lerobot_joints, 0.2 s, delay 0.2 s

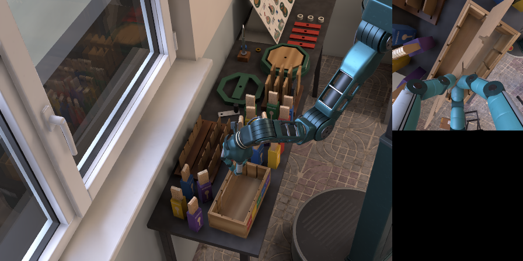R joints -85 36 91 -38 -97 -136, 205 495 198, 9 3 -100, -90 -43 -9, 0, tips 0 -11 152, 6 3 152, -6 3 152. Torso joints 696. Base. Camera -586 1179 1527, 56 -39 -73, -64 -76 -9
{"j1.pos": -84.7, "j2.pos": 35.7, "j3.pos": 90.9, "j4.pos": -38.2, "j5.pos": -97.4, "j6.pos": -136.3, "grip.pos": 0, "thumb_x.pos": 0.0, "thumb_y.pos": -11.4, "thumb_z.pos": 152.4, "index_x.pos": 5.9, "index_y.pos": 3.4, "index_z.pos": 151.6, "middle_x.pos": -5.9, "middle_y.pos": 3.4, "middle_z.pos": 151.5, "t1.pos": 695.5, "forward.pos": 0.0, "left.pos": 0.0, "turn_left.pos": 0.0}

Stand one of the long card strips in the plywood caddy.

{"j1.pos": -84.3, "j2.pos": 34.2, "j3.pos": 87.7, "j4.pos": -37.5, "j5.pos": -93.4, "j6.pos": -133.5, "grip.pos": 0, "thumb_x.pos": 0.0, "thumb_y.pos": -0.6, "thumb_z.pos": 146.2, "index_x.pos": -6.7, "index_y.pos": -3.8, "index_z.pos": 143.5, "middle_x.pos": 6.6, "middle_y.pos": -3.7, "middle_z.pos": 143.4, "t1.pos": 695.6, "forward.pos": 0.0, "left.pos": 0.0, "turn_left.pos": 0.0}
